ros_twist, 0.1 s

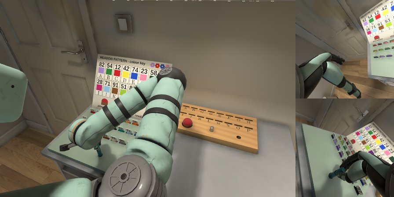R 425 -104 85, 3 1 -100, 100 -8 3, 8, tips 12 29 104, 19 51 105, 6 48 105. L 447 124 344, 0 0 -100, -98 -19 0, 81, tips 13 10 103, 18 -89 104, 3 -90 105. Base. Camera -72 -242 639, 80 -12 -59, -18 -98 -5

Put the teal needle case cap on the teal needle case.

right_twist: {linear: {x: 0.002, y: -0.001, z: -0.020}, angular: {x: 0.00, y: 0.00, z: 0.00}}
right_gripper: {position: 0.000}
right_thumb: {thumb_x: 0.000, thumb_y: 0.000, thumb_z: 0.000}
right_index: {index_x: 0.000, index_y: 0.000, index_z: 0.000}
right_middle: {middle_x: 0.000, middle_y: 0.000, middle_z: 0.000}
left_twist: {linear: {x: 0.000, y: 0.000, z: 0.000}, angular: {x: 0.00, y: 0.00, z: 0.00}}
left_gripper: {position: 0.081}
left_thumb: {thumb_x: 0.000, thumb_y: 0.000, thumb_z: 0.000}
left_index: {index_x: 0.000, index_y: 0.000, index_z: 0.000}
left_middle: {middle_x: 0.000, middle_y: 0.000, middle_z: 0.000}
cmd_vel: {linear: {x: 0.000, y: 0.000}, angular: {z: 0.00}}
